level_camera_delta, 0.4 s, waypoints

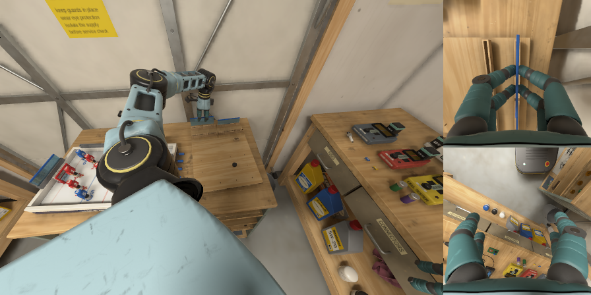R 365 315 -58, 0 100 0, -60 0 80, 112, tips 19 -66 131, 19 66 131, -19 66 131, -19 -66 131. L -108 520 642, -17 98 -3, -17 0 99, 0, tips 19 7 130, 19 -7 131, -19 -7 130, -19 6 131. Base. Head 53 50. Camera 604, 0 77 64, 100 0 0

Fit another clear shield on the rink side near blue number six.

R499500500 L363433452500504500500t500478486i500535474m500533475r500465474 B500500500 E499500
